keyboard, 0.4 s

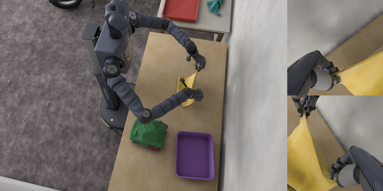R 323 1447 720, -4 99 10, 92 0 39, 0, tips 14 38 125, 21 49 125, 3 52 126, -13 47 122, -27 49 110. L 375 1446 943, -4 99 -12, -94 0 33, 0, tips 14 -40 124, 21 -53 126, 4 -50 125, -13 -46 122, -28 -49 110. Base. Camera 2382, -2 89 45, 100 2 0

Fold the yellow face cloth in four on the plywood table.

R> d32 f31 s7 L> d32 f31 s8
